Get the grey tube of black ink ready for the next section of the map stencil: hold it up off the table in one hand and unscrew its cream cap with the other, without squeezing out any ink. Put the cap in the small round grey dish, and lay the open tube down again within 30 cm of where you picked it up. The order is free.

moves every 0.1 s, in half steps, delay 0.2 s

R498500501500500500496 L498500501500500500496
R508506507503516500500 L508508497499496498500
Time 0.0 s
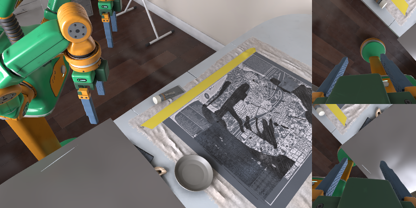C550 R465618343500600501496501400080e423584330 L464626425500600500496500400080e430582459

R523514518507540500491e524514499 L522522489500490497493
R541524529512566499500e534518502 L539536481499484496500
R555530537517588500493e534516512 L554546475498478494493
R560532540520600503500e535518514 L561550472498476494500
R558532542522602506492 L563548471498476494493
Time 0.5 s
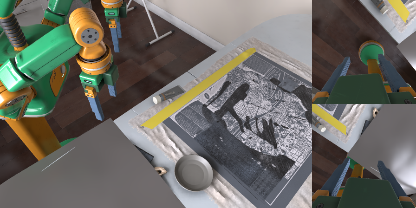C550 R471621347501600506462506408061e427586330 L470631422501600500505500400062e433583457

R555530541523602508500 L562548469497476492500
R552530541524604512493 L563548468498476491494e546536468
R550528540525604517500e534528512 L565550470498476491500e548542467
R550528540524602519494e536534511 L565552470497476492494
R546526538525600521500e532532509 L563552471496476491500
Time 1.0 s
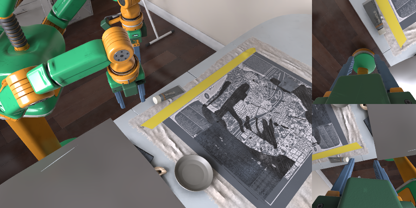C550 R486630357505597523403511477046e436590334 L486644414505600500527499404049e443589447

R543524538526600525500e526530511 L561552472497474490500
R537522537529598529500 L557556473497470490500e532558456
R536520535528596531500 L552560476497468490500e532566459
R531518532525584531500 L543558484498472491500
R522514526521564525500 L527548493498480494500
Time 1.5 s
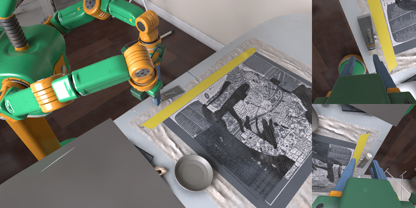C550 R498636366510592539422483560040e444598337 L502658406511599501549495413043e453602435

R512506516513540515500 L513530498498490494500
L503512500
R497500502500504500500 L498502501
hold
hold
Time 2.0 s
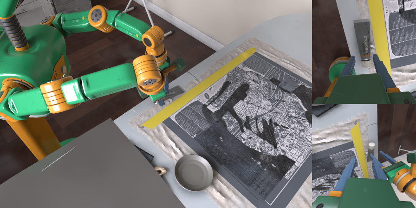C550 R503638371513588546456463582040e447601339 L508667404515599502559493420043e456611430

hold
hold
hold
R491500502 L492500503
hold
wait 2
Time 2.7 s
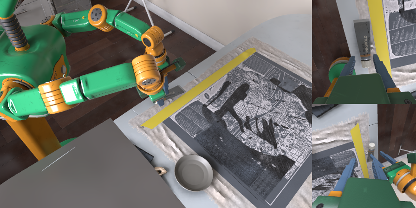C550 R503639370513588546456464582040e447601338 L508667404515599501559492419043e456610431

hold
L501514502500498500500
L507528502
L508542501500498500500
L506546501
L501538502
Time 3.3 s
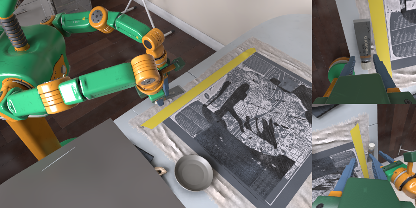C550 R503638370513588546456464582040e446601338 L509670404515599502560492420043e456612430

L500524503
L498512504
hold
hold
L496498501500500500497
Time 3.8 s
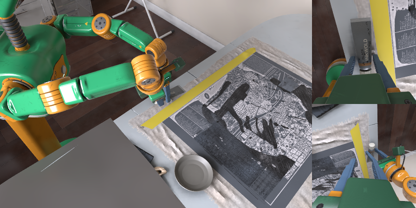C550 R503638370513588546456464582040e446601338 L510678404515599502560493420043e458617430

L496500501500500500497
L496500501500500500497
hold
L495498504499500498497
hold
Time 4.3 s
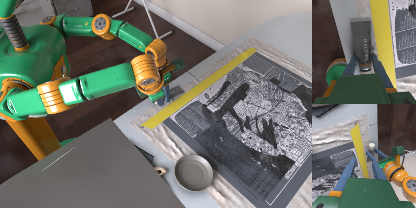C550 R503639370513588546456464582040e446601338 L510678404515599502560493420037e457618429

L495500504500500500497
hold
L496500501500500500497
L497500502500500500497
L497500502500500500497
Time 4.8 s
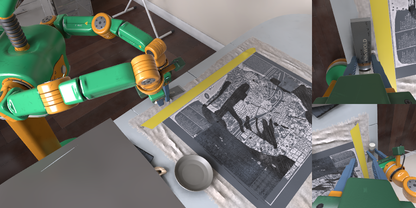C550 R503638370513588546456464582040e446601338 L510678404515599502560492420033e458617430

L496500501500500500497
L496500501500500500497
L495500504500500500497
L495500504499500498497
L497500502499500498497
